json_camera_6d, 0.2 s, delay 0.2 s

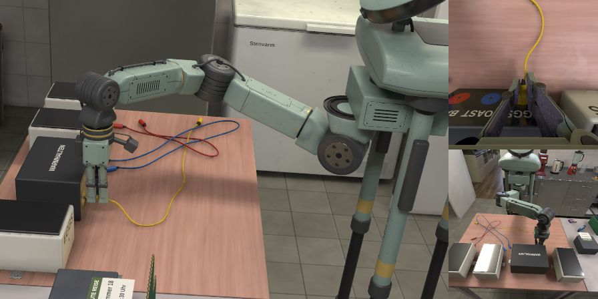R -280 97 1486, -8 88 47, 2 47 -88, 12. Base. Camera 857, 8 -88 -47
{"arm": {"position": [-0.280, 0.097, 1.486], "rotation": [0.997, 0.064, 0.053, 0.016, 0.472, -0.882], "gripper": 0.012}, "base": [0.000, 0.000, 0.000]}

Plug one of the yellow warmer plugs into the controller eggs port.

{"arm": {"position": [-0.290, 0.097, 1.487], "rotation": [0.995, 0.079, 0.061, 0.017, 0.472, -0.881], "gripper": 0.000}, "base": [0.000, 0.000, 0.000]}
